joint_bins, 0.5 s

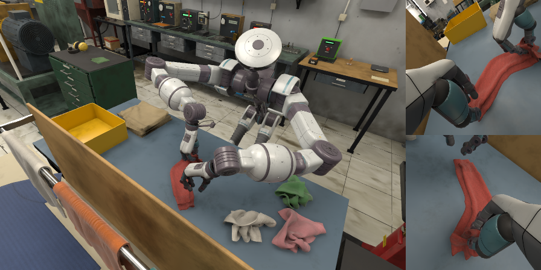R joints 140 37 -103 115 83 -78 79, 664 -36 55, -36 1 -93, 93 0 -36, 0, tips 22 50 151, 29 69 154, 6 68 153. L joints 120 41 -73 83 104 -71 -35, 844 122 100, -1 0 -100, -26 97 0, 20, tips 21 -38 153, 30 -78 154, 6 -79 154. Torso joints 269. Base. Camera 1312 462 825, -65 -45 -61, -60 80 5

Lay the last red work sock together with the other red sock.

123 116 130 86 176 113 91 0 128 128 128 128 128 128 128 128 128 129 128 128 128 128 127 129 44 128 128 128 128 128 128 128 128 128 126 128 128 128
